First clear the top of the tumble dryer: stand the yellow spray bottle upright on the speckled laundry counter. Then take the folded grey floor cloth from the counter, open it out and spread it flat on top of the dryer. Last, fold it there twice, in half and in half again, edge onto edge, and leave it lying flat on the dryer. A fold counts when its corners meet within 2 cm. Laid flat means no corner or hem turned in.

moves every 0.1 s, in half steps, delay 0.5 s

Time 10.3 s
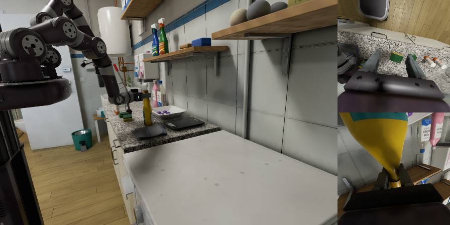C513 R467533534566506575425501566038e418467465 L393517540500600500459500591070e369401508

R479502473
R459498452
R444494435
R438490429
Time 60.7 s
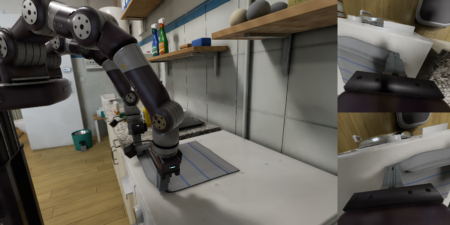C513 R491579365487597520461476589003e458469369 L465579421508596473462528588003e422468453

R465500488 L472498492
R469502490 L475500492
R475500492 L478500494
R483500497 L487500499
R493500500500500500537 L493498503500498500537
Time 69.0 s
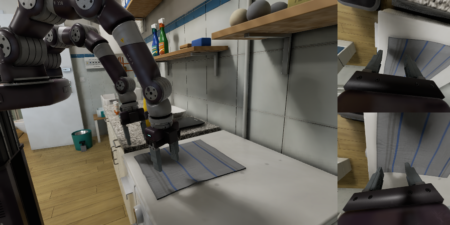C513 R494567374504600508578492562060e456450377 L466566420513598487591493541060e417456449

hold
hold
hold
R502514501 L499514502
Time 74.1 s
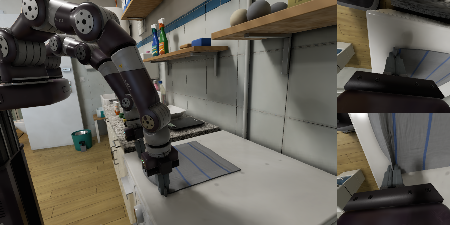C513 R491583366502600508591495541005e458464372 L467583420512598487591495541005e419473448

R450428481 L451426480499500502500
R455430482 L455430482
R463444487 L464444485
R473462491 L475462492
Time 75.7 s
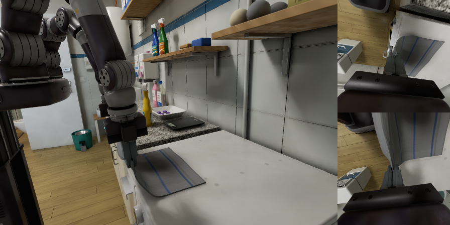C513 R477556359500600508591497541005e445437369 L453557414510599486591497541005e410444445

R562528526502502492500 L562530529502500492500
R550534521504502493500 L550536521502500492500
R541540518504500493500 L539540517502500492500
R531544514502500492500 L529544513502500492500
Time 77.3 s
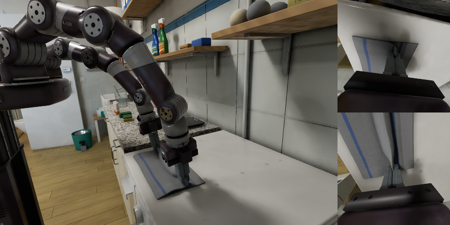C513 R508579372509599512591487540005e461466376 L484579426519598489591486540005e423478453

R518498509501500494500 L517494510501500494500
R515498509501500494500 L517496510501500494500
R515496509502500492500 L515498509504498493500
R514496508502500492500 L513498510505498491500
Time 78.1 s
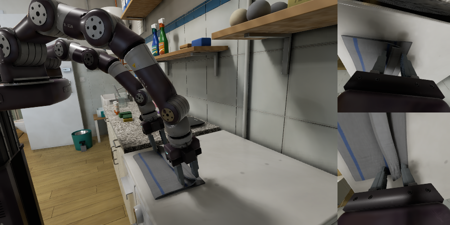C513 R512579374515598514590481539040e461468377 L489578429524597492590481540040e423480454

R509498508506500487500 L509498505506500487500
R512498507506500487500 L510500506506500487500
R522498511504500490500 L522496511504500490500
R533492515 L532492517
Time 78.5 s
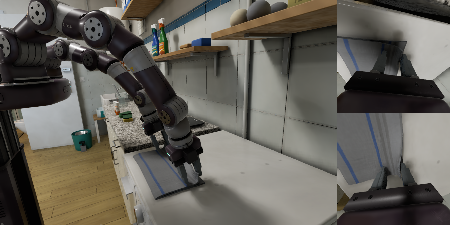C513 R515579375522596517588473538040e460469376 L492578430532595496588472539040e423480453

R532474517501500498500 L532476517501500498500
R524454515501498498500 L521454515
R507438511496490500500 L500434516496500502500
R491432511492482502500 L476428520493500507500
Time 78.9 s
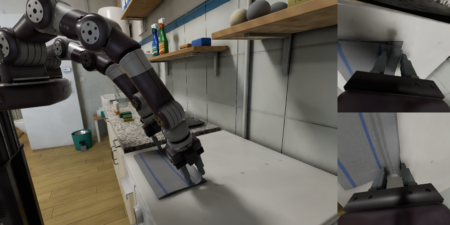C513 R519579376530593521585464537040e459471376 L495578431540592499585463538040e422482453

R480442514489474503500 L458436523493502512500
R476458516486468503500 L448450527491502515500
R475468518485466505500 L447458529490500517500
R475468518485466505518 L447460529490500517500
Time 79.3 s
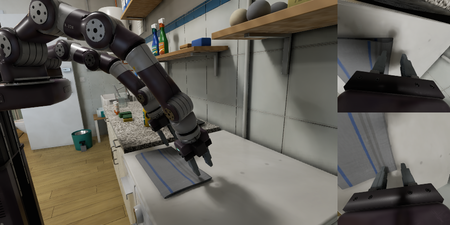C513 R524569380530593521583464542040e460466378 L500568435539592498585464538040e424476455

R472470518485466505500 L446462530491502515500
R469474523485468505500 L445464532490502513500
R465482535485468505500 L446470535494500510500
R461490544485466505500 L447476540
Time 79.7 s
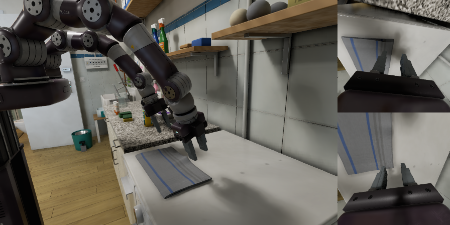C513 R520561382524596518573470561040e459455381 L491558440531595492588474540040e423457460

R461496551485466505500 L447482545
R459498555485468505500 L446484547499500502500
R459498555485468505500 L447484545
R459498555485468505500 L447482548
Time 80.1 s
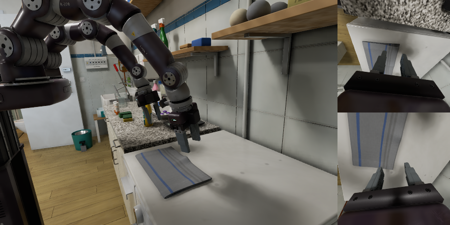C513 R514556388517598512556480580058e458448387 L480551447523596486590485540040e420445466

R458498554485468505500 L447482548
R460498553486466503500 L449482546
R460498553486466503500 L449484546
R459498555485468505500 L449484546
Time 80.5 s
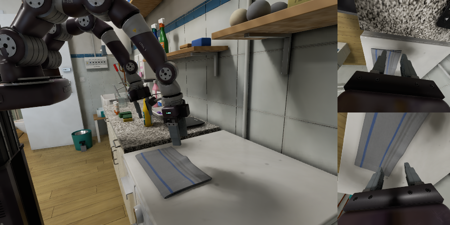C513 R505556400511599503532494595058e456444396 L468547457522596485590485541040e414436472

R459498555485468505500 L447484548
R460498553485468505500 L446484547
R460498553485466505500 L447484545
R460498553486466503500 L449484546
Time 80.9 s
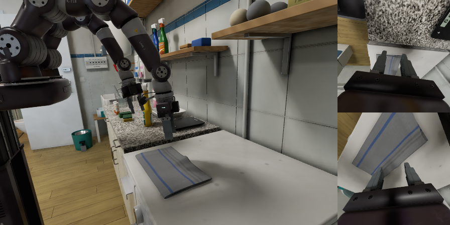C513 R496556412509599494507505600058e453441406 L457543467522596485590486541040e407430478

R463496553488468504500 L450484544
R465498549488472504500 L453484542
R473500537491478504500 L462488531
R481498524493484503500 L473492521
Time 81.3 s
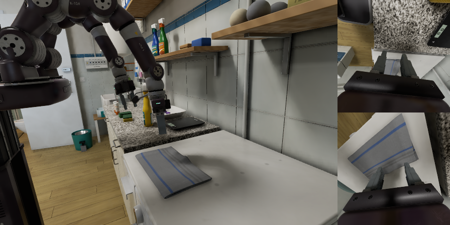C513 R489556422508599486485515598058e449440417 L448540476522596485590486541040e399425484

R491498511
R496500502500498500500 L495498501
hold
L498500499
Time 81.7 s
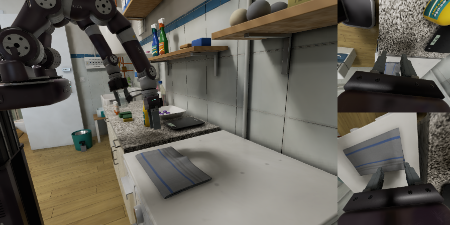C513 R482556432509597479464523590058e445441427 L439537484522596485590486541040e390422488

hold
hold
hold
hold
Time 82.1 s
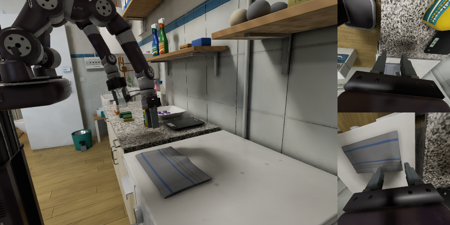C513 R481556434509597478461524589058e444441428 L437536486522596485590486541040e389421489

hold
R497514493
R497534489
R497552486
R496562484
R496566484499498497500
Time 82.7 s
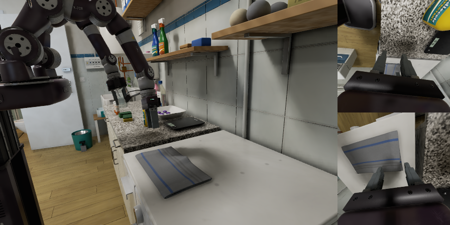C513 R481556433509597478461524589058e444441428 L437537486522596485590486541040e389421489

R495562485
R495548490
R497536493
R499528497
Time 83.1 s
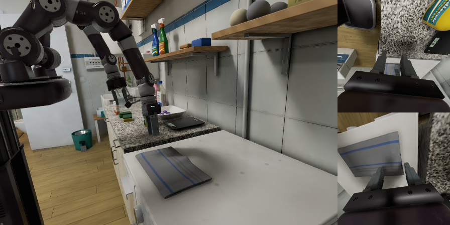C513 R481566431509597478461524589058e447449428 L437537486522596485590486541040e389421489

R498524499
R497514501
hold
hold
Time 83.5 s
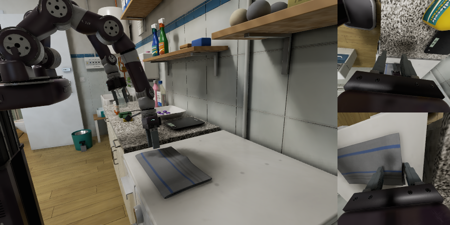C513 R480578428510597477460525588058e449459428 L437537486522596485590486541040e389421489

hold
hold
R498502499
R499504497
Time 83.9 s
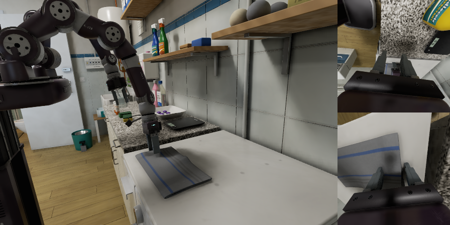C513 R480582428510597478460525588058e450462428 L437537486522596485590486541040e389421489

R499504497
hold
hold
hold
R499504497
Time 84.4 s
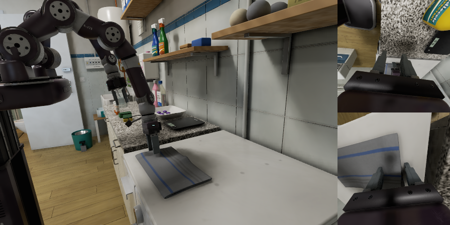C513 R480582428510597478460524588058e450462428 L437537486522596485590486541040e389421489

R499506497498500499486
hold
R499508497498500499472
hold
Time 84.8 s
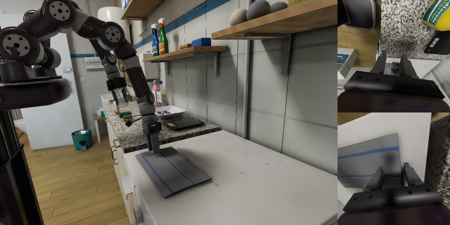C513 R480582428510597478460524589058e450462428 L437537486522596485590486541040e389421489

R500504500501500498490 L498498499
R500506500500500500490
R498504499500500500490
R498504499500500500490
R498504499500500500492
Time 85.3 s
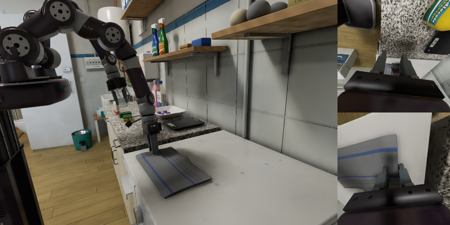C513 R480583428510597478460524588029e450463428 L437537486522596485590486541040e389421489

R499504497500500500493
R499504497501500498493
R499504497501500498493
hold
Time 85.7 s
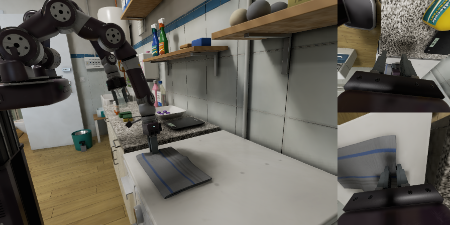C513 R480583428510597478460524588015e450463428 L437537486522596485590486541040e389421489

R499506497502498501494
R499508497502498501495
R499508497500500500495
R499508497500500500495
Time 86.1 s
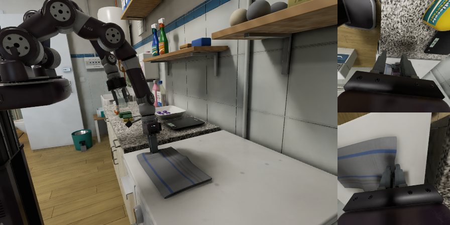C513 R480582429510597478460525588012e450463428 L437537486522596485590486541040e389421489

hold
hold
R498504496
R497498498504500500500
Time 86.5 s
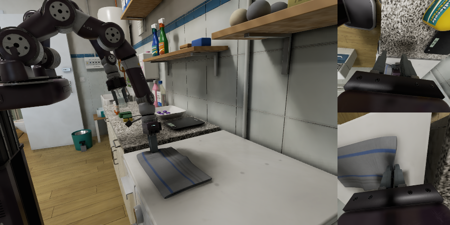C513 R480582429510597477460525588010e450463428 L437537486522596485590486541040e389421489

R497496498
R498494496
R498486496503500502500
R499472495508500502500
R500456493511500505500
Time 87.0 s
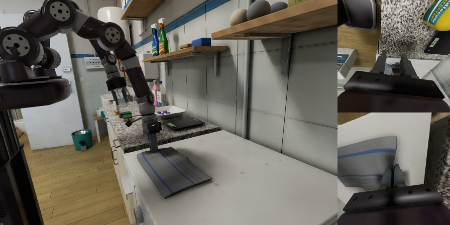C513 R480581429510597478460525588009e450462428 L437537486522596485590486541040e389421489

R504446490513500506500
R504450490511500505500
R500464493507500504490
R499484497
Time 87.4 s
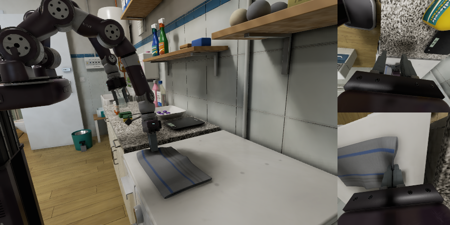C513 R480578428509598481459521589005e450458426 L437537486522596485590486541040e389421489

hold
hold
R497498501
hold
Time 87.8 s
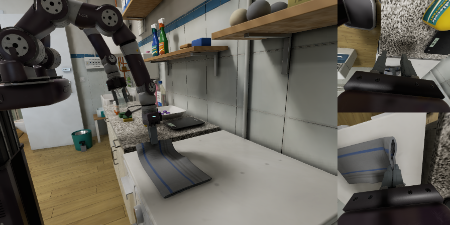C513 R481569426506599488459514590005e451448422 L437537486522597485590486541040e389421489

hold
hold
hold
R504484486502502501500
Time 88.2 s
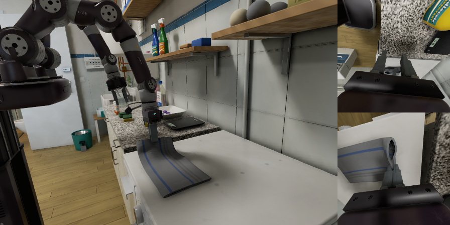C513 R481568426505599488459513590005e451447422 L437537486522597485590486541040e389421489

R512468470504502500500
R519454453506502501500
R528446442507500504500
R533450431507500504500
R534462425509502505500
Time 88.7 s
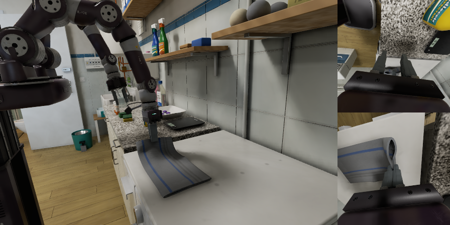C513 R482566424505599489459512591005e451446421 L437537486522596485590486541040e389421489

R536480421509502505500
R538492418510500504500
R539504421510500504500
R536514426508500502500
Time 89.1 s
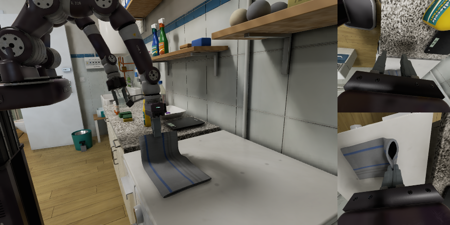C513 R488556413503600494459507591005e453438409 L437537486522596485590486541040e389421489

R532524433506500501500
R527530441506500501500
R521530454
R515524467503500499500
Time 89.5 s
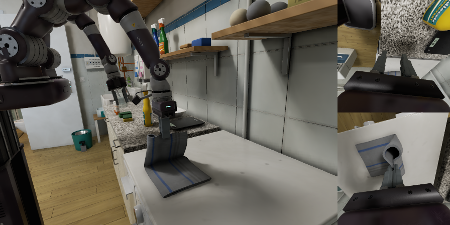C513 R497554396499600502460498592005e457440395 L437537486522596485590486541040e389421489

R505512484
hold
R497496501
hold
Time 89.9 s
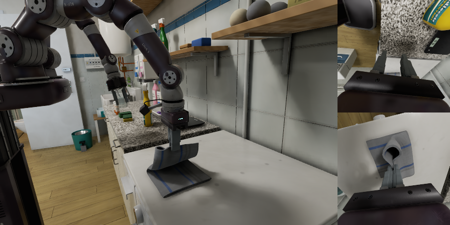C513 R503561383497600506460493592005e461450385 L437537485522597485590486541040e389421489

hold
hold
hold
R503512488502496501500
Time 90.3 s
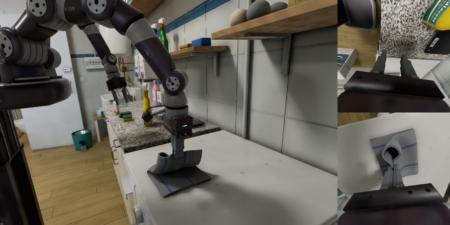C513 R505562381498600507460493591005e461452384 L437537486522597485590486541040e389421489

R508528472503494502500
R512538465503494502500
R512540465502496501500
R508538475502498501500
R505534484
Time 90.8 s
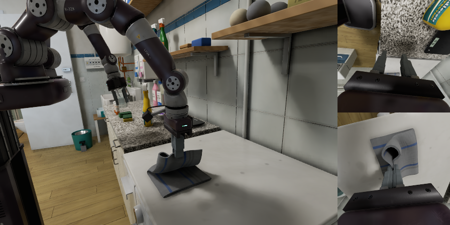C513 R505563380498600507460493591005e462454383 L437537485522597485590486540040e389421489

R500520493
R498504499498498499530
R499498497497498498500
R501498494497500498500
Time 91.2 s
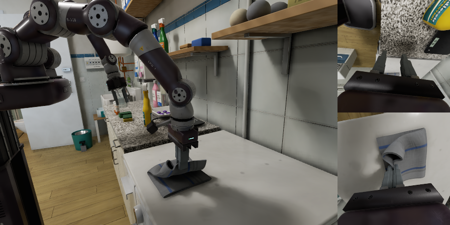C513 R508572372494599509457489590005e464465378 L437537485522597485590486541040e389421489

R502498492497500498500
R502498492495500497500
R501498494495500497500
R500498493495500497500
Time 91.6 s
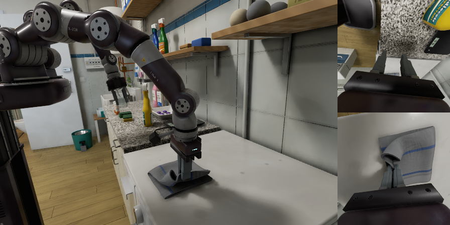C513 R508575371495599509456490589034e464468377 L437537485522597485590486541040e389421489

R501502491493500496500
R502504492493500496500
R502506492490500496500
R504506490489500495500
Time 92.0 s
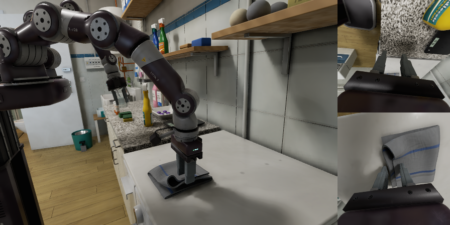C513 R509576369497600505456494590035e464468377 L437537485522597485590486541040e389421489

R504506486491500495500
R507502481493500496500
R509498473495500497500
R511492471497500498500
